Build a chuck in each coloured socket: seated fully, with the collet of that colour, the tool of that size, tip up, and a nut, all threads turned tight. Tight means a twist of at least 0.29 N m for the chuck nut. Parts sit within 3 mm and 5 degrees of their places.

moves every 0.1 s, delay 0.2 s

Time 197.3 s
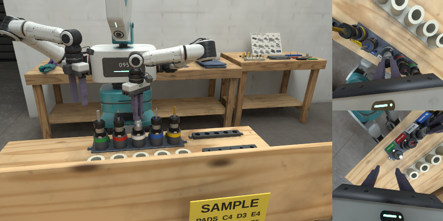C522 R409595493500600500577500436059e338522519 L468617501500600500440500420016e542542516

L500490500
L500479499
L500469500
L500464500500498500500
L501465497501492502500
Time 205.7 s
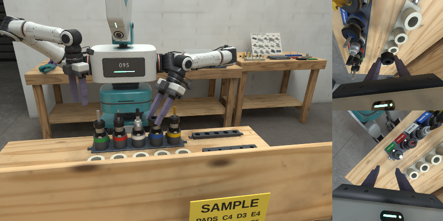C522 R409595493500600500577500436059e338522519 L483604477453582466558499418048e573551547

L470487543500513501500e497492499
L475492536500511501500e497493498
L481496527501508500500
L489498515501504500500
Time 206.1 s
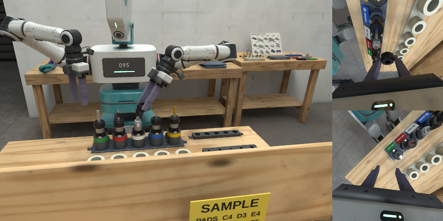C522 R409595493500600500577500436059e338522519 L470598496448582476541499409048e572547547

hold
L500500501500501501500
hold
hold
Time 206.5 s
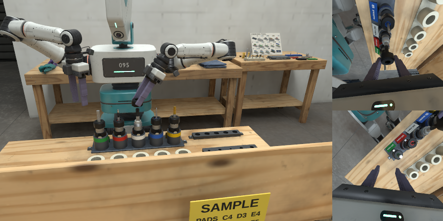C522 R409595493500600500577500436059e338522519 L467597501447582479536500407048e571547546

L499506499
L498513498
L499519499
L500523500
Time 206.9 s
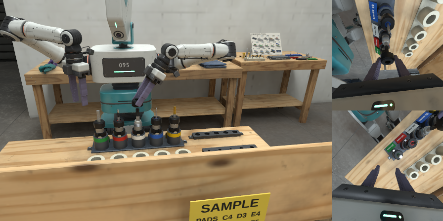C522 R409595493500600500577500436059e338522519 L466599501446582480535500406048e571548545

L500529500
L500533500
L500529500
L500521500e501505498
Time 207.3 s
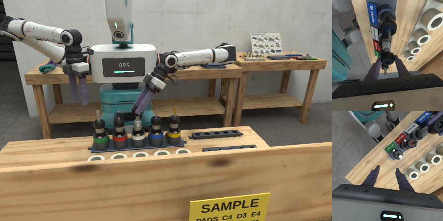C522 R409595493500600500577500436059e338522519 L466609501446582480535500406048e571552544

L500513500
L500508500
L500505500
hold
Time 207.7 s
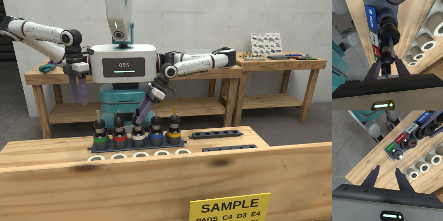C522 R409595493500600500577500436059e338522519 L466620501446582480535500406048e572555542

hold
L500501500500500499511
L500500500501500498500
L500501500502500493500
L501502500504499488500
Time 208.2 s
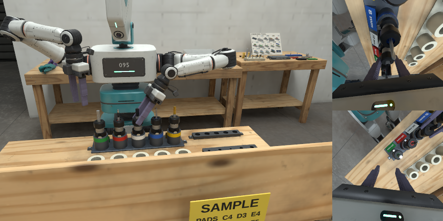C522 R409595493500600500577500436059e338522519 L466620501446582480535500406048e571555542

L501502500505500485500
L501502500506500484500
L502502501506500484500
L502501501506500484500
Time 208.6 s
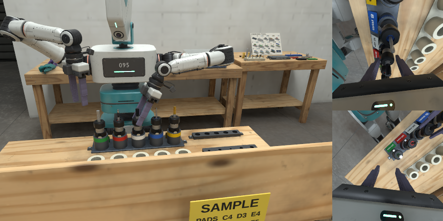C522 R409595493500600500576500436059e339522519 L466621501461591485535500406059e562547531

L502501501506500484500
L501501501506500485500e465482480
L501500500506500486500
L501500501505496487500
